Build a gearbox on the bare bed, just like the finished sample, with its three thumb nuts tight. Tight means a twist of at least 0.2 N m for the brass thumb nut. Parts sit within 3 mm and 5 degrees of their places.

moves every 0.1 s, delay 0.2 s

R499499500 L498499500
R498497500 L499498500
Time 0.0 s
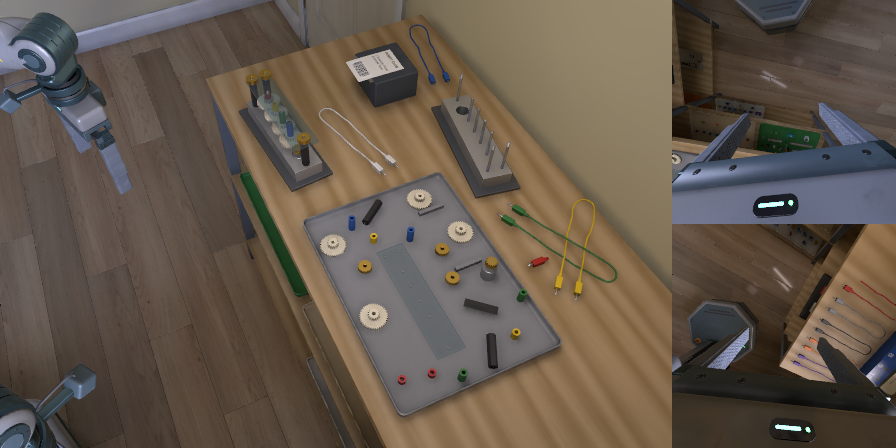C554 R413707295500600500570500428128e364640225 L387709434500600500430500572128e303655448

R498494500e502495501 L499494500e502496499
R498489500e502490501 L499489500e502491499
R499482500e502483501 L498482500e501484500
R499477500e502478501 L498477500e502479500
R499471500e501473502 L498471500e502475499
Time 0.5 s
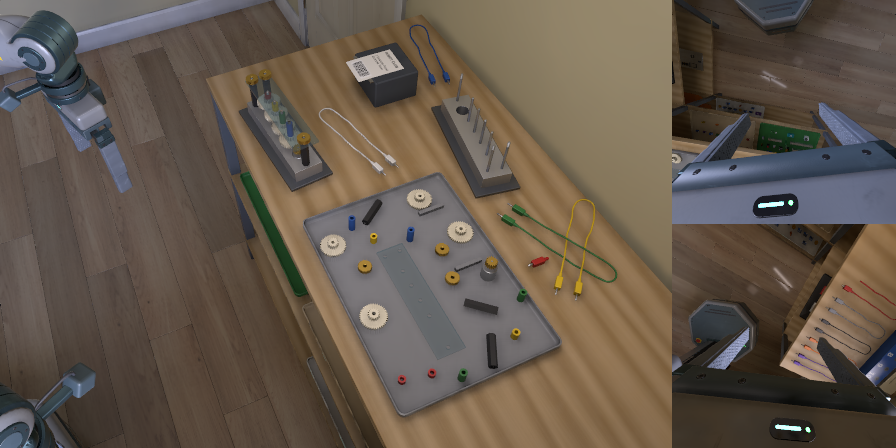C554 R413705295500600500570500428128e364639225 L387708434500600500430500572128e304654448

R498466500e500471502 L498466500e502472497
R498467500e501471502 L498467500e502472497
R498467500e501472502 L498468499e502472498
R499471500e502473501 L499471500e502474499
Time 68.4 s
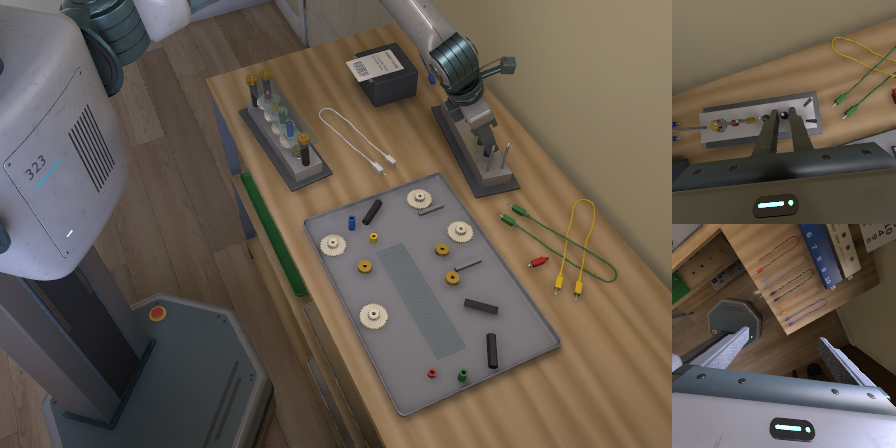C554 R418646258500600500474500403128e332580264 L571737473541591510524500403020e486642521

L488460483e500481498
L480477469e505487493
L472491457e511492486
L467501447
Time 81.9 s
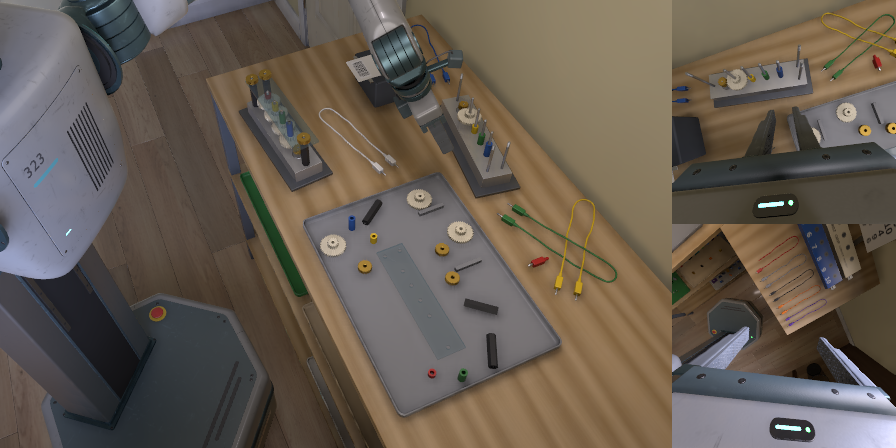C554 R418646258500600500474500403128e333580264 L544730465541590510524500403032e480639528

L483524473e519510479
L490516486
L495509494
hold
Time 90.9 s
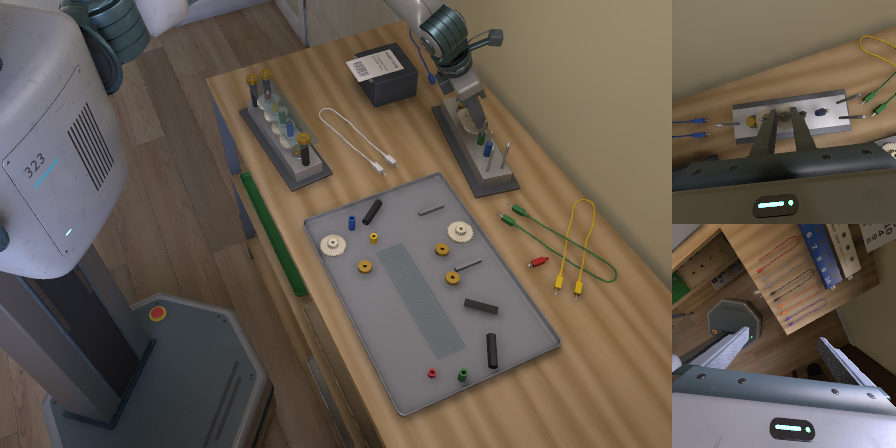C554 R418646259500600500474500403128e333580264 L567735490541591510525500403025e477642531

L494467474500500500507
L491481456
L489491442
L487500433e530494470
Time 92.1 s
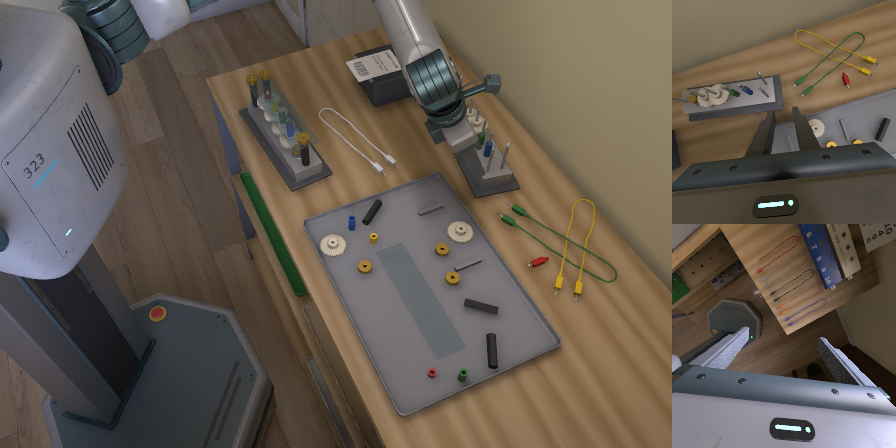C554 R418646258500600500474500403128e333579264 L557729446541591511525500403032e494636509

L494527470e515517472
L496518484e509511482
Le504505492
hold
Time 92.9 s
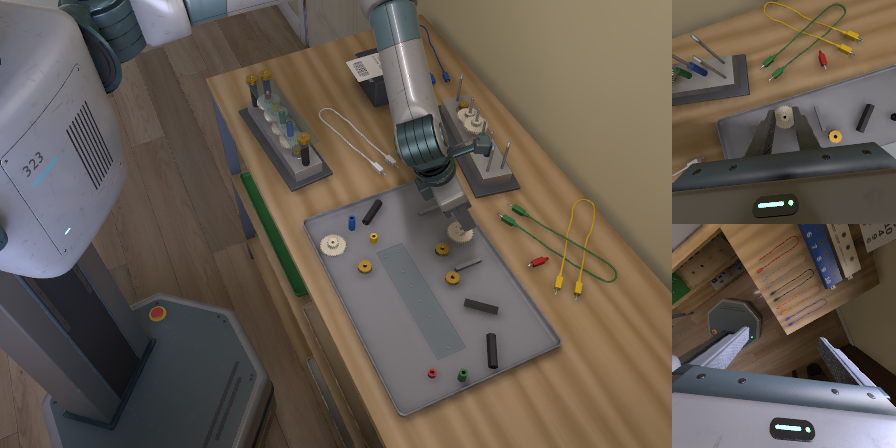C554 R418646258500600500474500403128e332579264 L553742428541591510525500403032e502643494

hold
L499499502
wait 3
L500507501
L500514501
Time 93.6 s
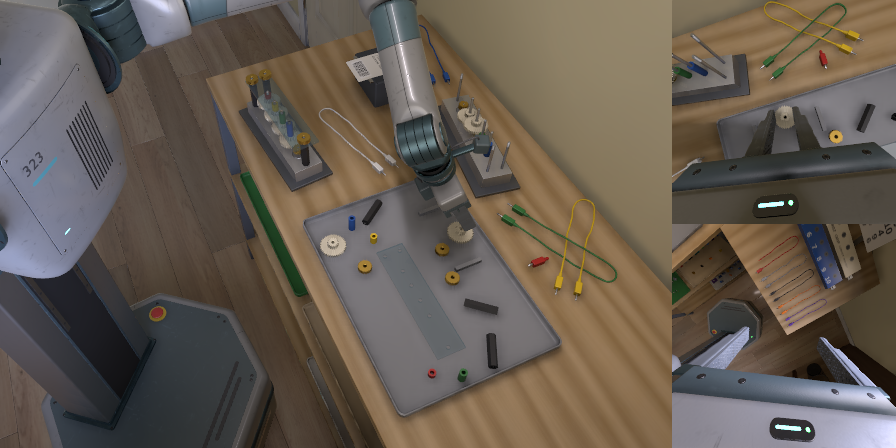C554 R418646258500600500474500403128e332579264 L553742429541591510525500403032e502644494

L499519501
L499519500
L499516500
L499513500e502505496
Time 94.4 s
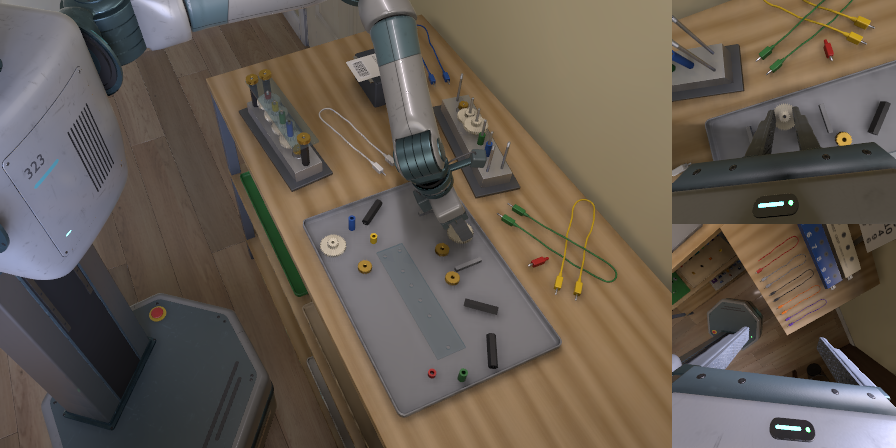C554 R418646258500600500474500403128e332580264 L553751429541591510525500403032e502648493

hold
hold
L499500501500500500500
hold
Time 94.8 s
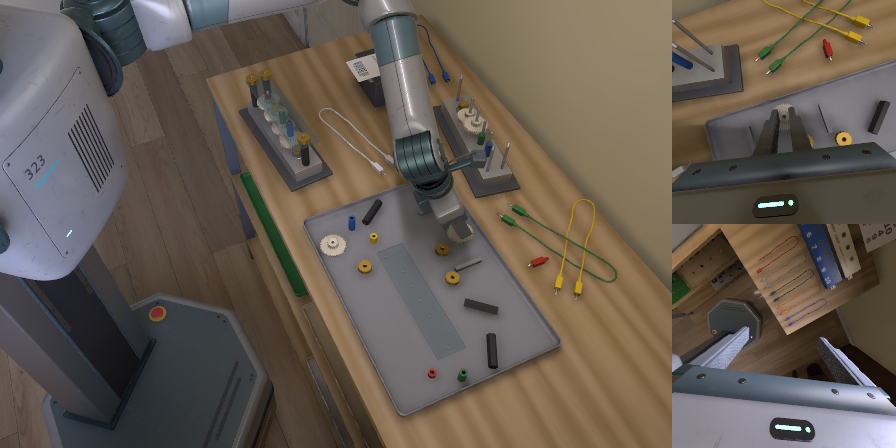C554 R418646258500600500474500403128e332580265 L553751429541591510524500403018e502648492

hold
L499489501
L499478501
L500465502
L500459504
L503457514e492476515
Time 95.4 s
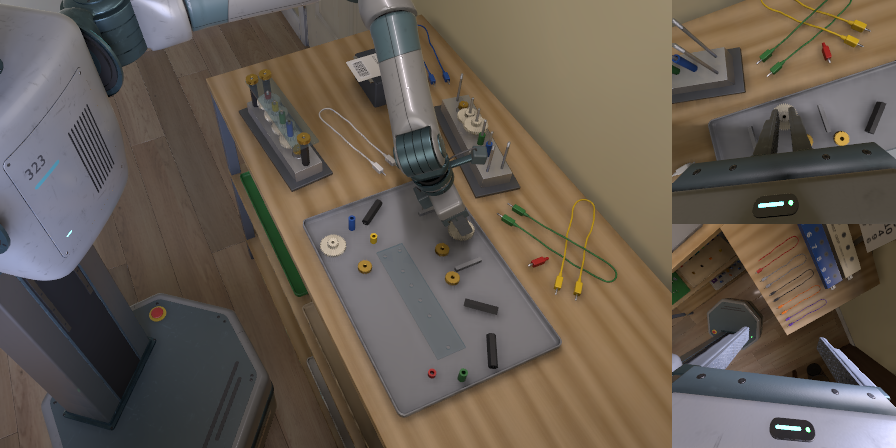C554 R418646258500600500474500403128e332580264 L553747429541591510524500403018e502647493

L505459524e488475521
L508459536e483476529
L510458545e478478535
L512458551e474481539
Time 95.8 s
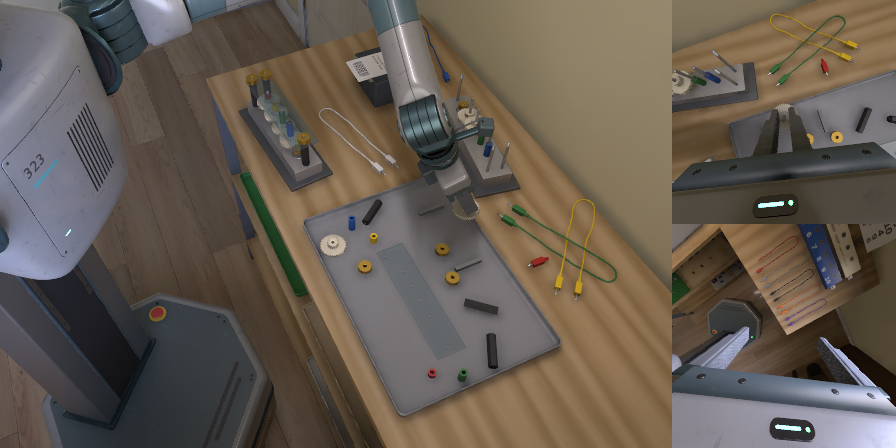C554 R418646258500600500474500403128e332579264 L555734433541591510524500403018e500640498

L513461555e473485538
L514471560e473491536
L515480563
L516490566
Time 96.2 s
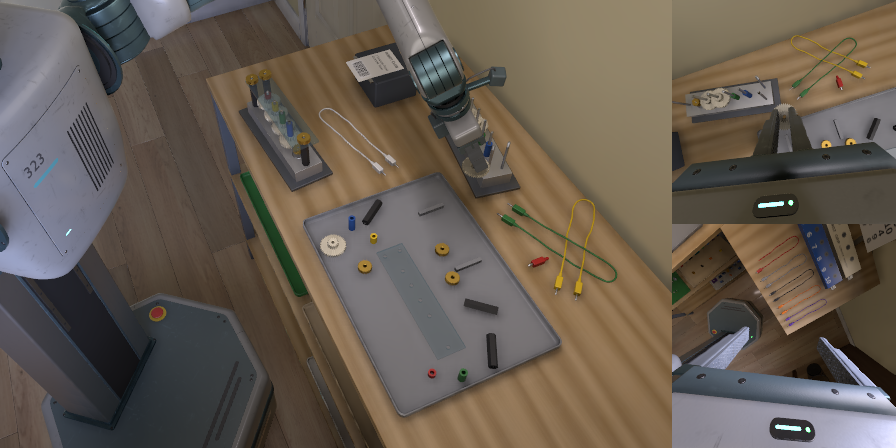C554 R418646258500600500474500403128e332580264 L559721449541591510524500403018e492633511

L516495566
L515500562
L512504555e483507519
L508512538e490506511
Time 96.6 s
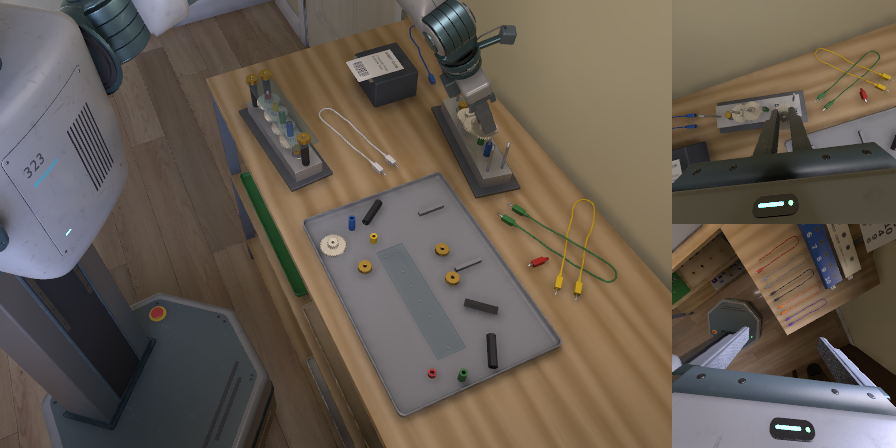C554 R418646258500600500474500403128e332579264 L566718470541591510524500403018e484633523

L504517522
L501515508
hold
hold
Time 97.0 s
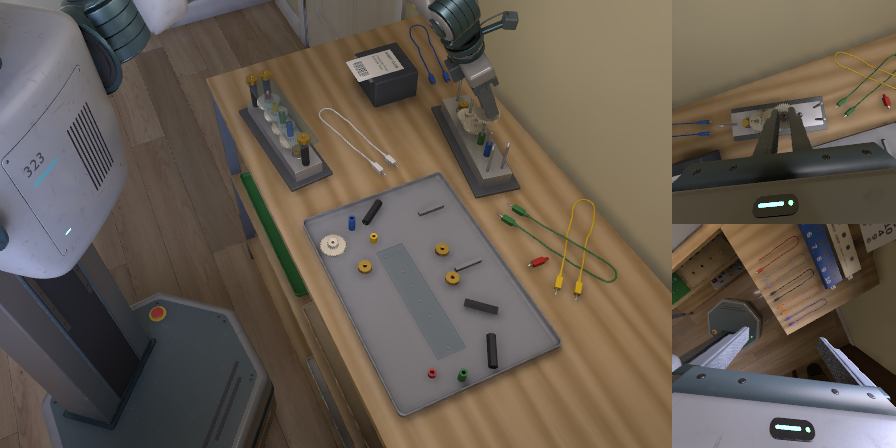C554 R418646259500600500474500403128e332579264 L569722482541591510524500403018e480635528

L499500500
hold
hold
hold
hold
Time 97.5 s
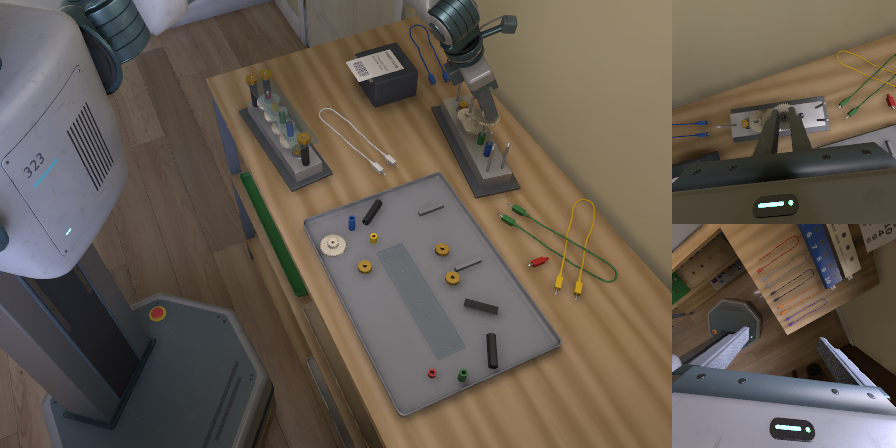C554 R418646259500600500474500403128e332579264 L569723482541591510524500403018e480636528

L499499499
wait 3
L499501500
L498504500
L499506500
L499506500
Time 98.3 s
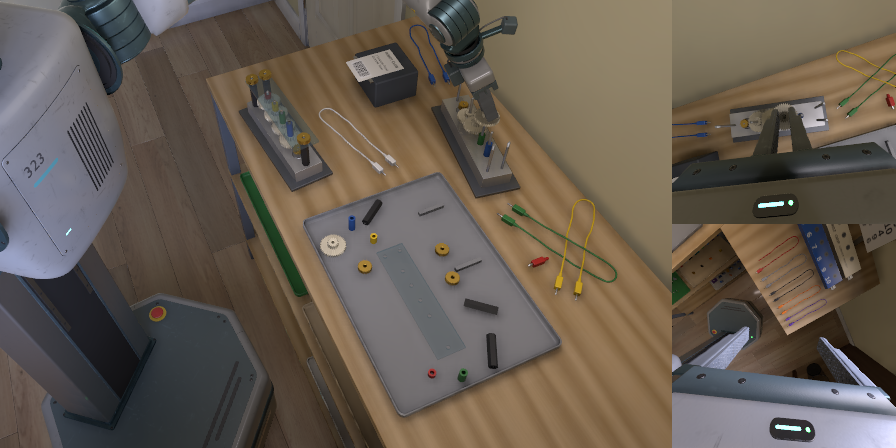C554 R418646259500600500474500403128e332579264 L569724482541591510524500403018e480636528

L499506500
L499505500
hold
hold
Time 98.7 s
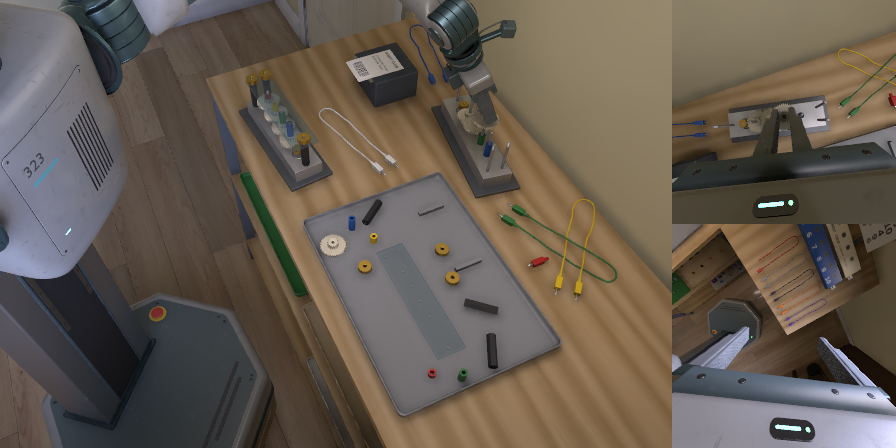C554 R418646259500600500474500403128e333579264 L569725482541591510524500403018e480637527

L499500500
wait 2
L499507500
L499515500
L499520500
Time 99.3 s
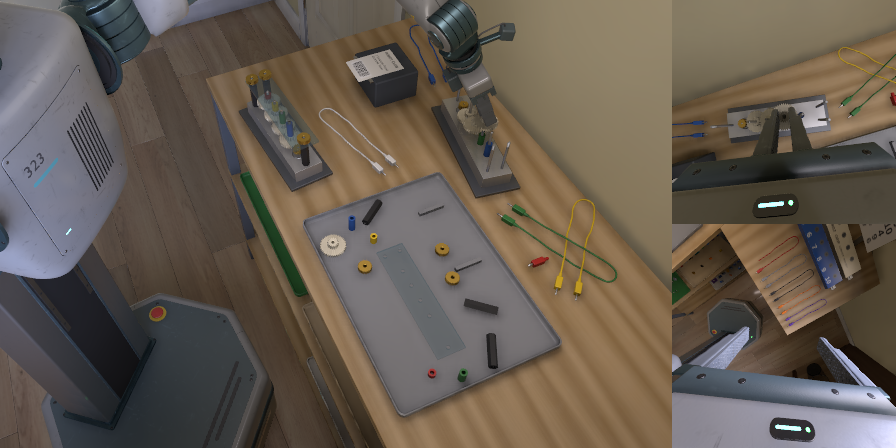C554 R418646259500600500474500403128e333579264 L569727482541591510524500403018e480638527

L500518500
L499515500
L499512500
hold
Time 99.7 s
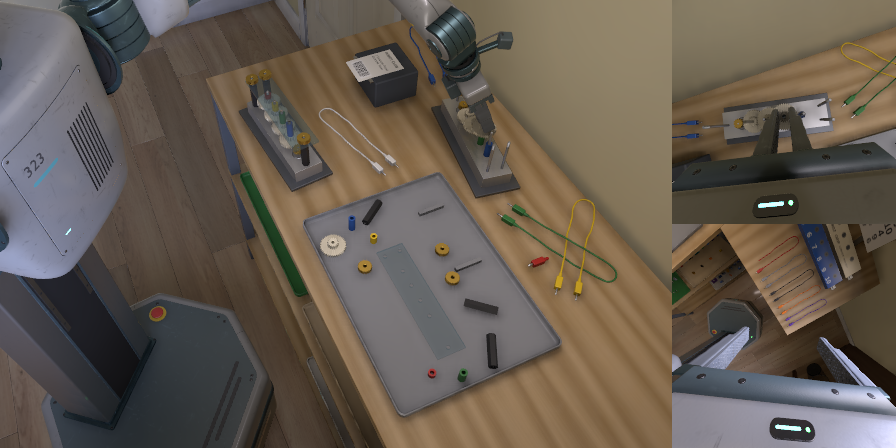C554 R418646259500600500474500403128e333579264 L569732482541591510524500403018e481640527

hold
hold
L499500500
hold
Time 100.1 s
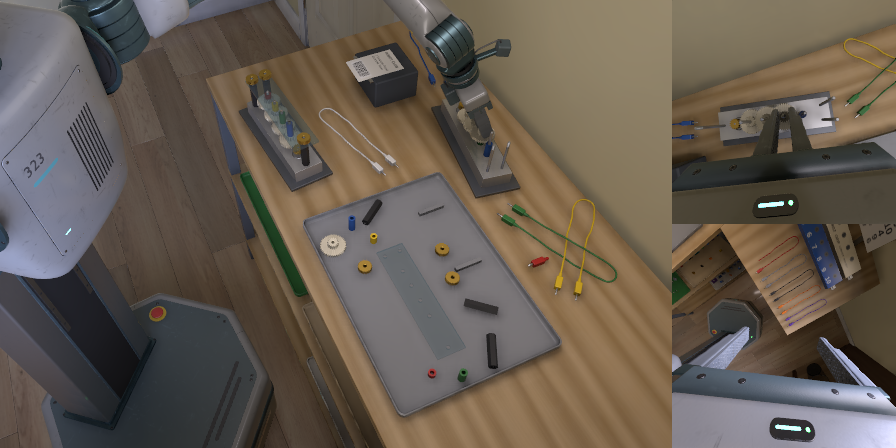C554 R418646259500600500474500403128e333579264 L569735482541591510524500403018e482642526

hold
L499500500500500500510
L499500500500500500508
hold
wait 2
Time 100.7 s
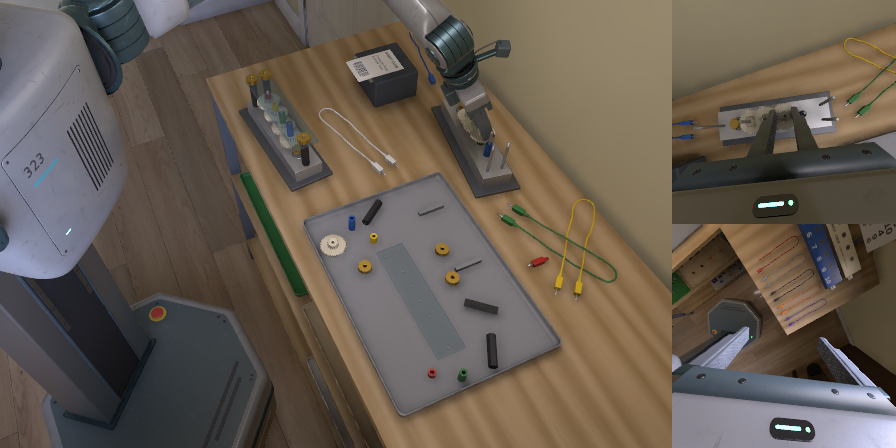C554 R418646258500600500474500403128e333579264 L569736481541591510524500403026e482642526

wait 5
L499488501
L499477501e498488501
L499462500
L496456498
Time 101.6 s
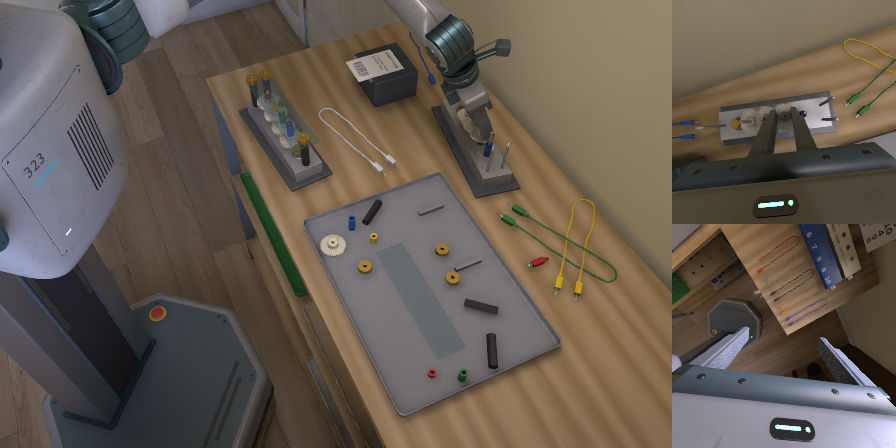C554 R418646259500600500474500403128e332579264 L569734482541591510524500403026e482642526

L487462490500498500500
L476475481500497500500
L464490471500495500500
L455501464500494500506e504495495
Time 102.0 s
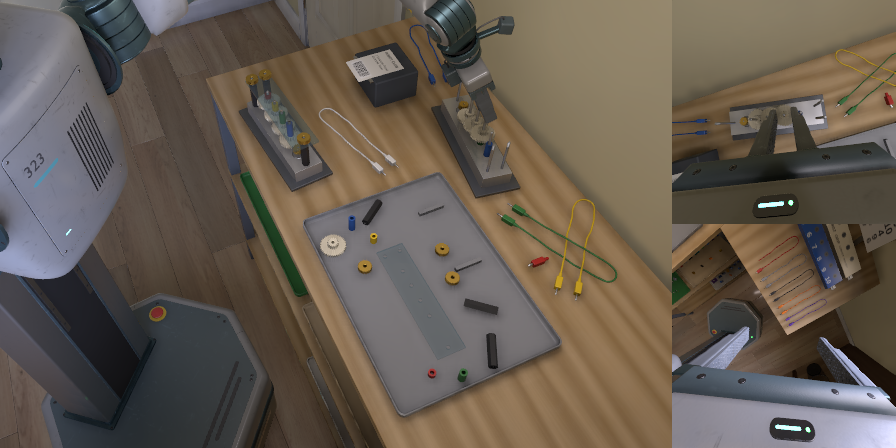C554 R418646259500600500474500403128e332579264 L567722480541591510525500403026e479636528

L449507459500493501500e508498492
L446511457500493501500e512498488
L445514456500493501500
L445515456500493500500
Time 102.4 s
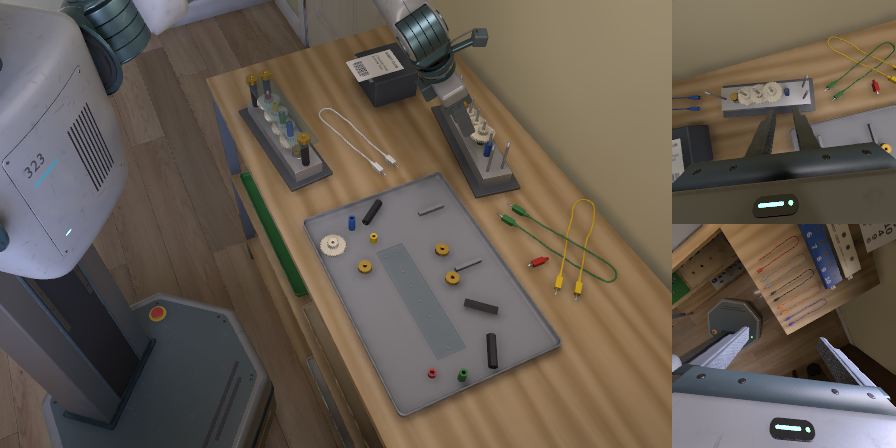C554 R418646259500600500474500403128e333580264 L553722469540590513531500405032e479635528

L445515456500493500500
L445515456500493500500e526505472
L446515456500493501500e529508466
L446515457500493501500e531508461
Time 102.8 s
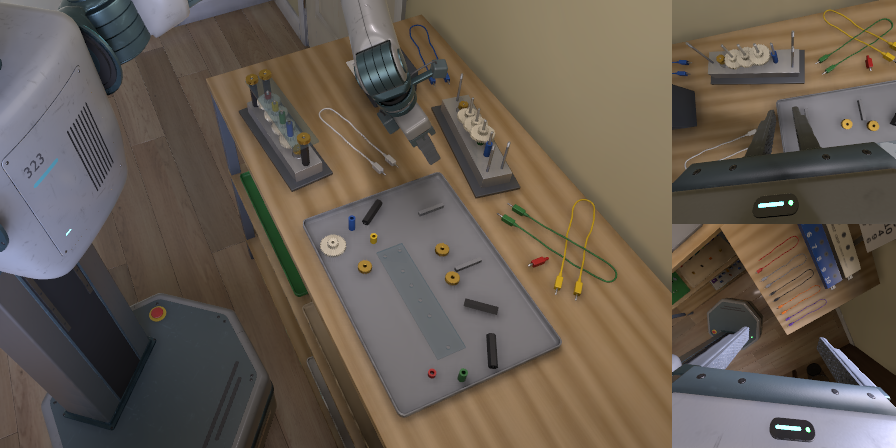C554 R418646258500600500474500403128e333579264 L534727456540590517539500408032e485636522

L446515457500493501500e533512453
L445514456500493500500e534514448
L445515456499493500500e533517442
L445515457500493501500
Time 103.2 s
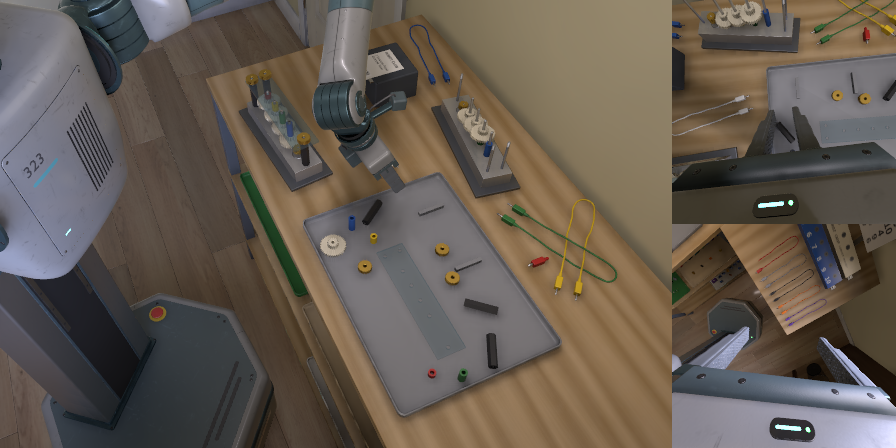C554 R418646258500600500474500403128e333579264 L517732442538590520546500411032e494639510

L447514459500493501500
L451514462500494501500
L461516470499495500500e516525447
L472517479
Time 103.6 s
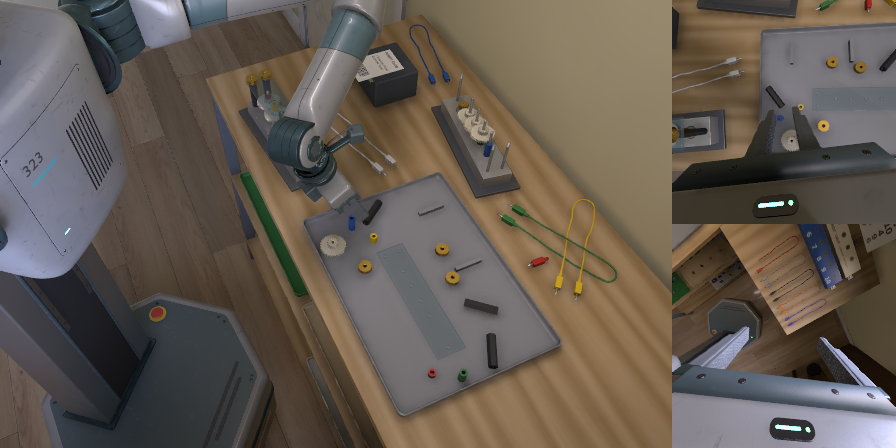C554 R418646258500600500474500403128e333579264 L501736430536590522552500415032e503645490

L484513489
L493507496500499501500
hold
hold
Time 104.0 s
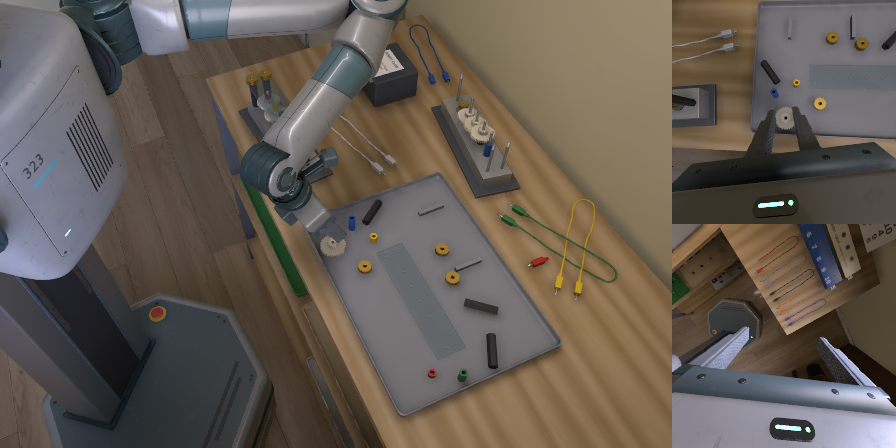C554 R418646258500600500474500403128e332579264 L490741422536591523556500417032e507652475

hold
L499507500
L499514500
L499519500
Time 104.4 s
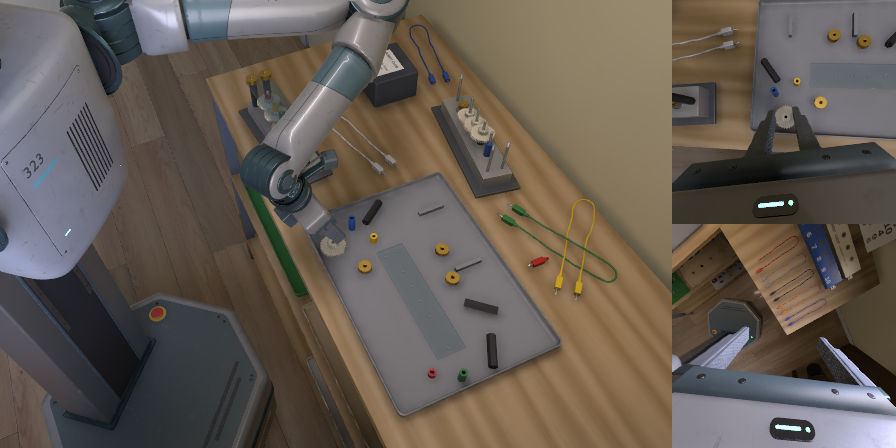C554 R418646258500600500474500403128e332579264 L490742422535591524556500417032e507653474

L500519500
L500517500
L500513500
L499508500
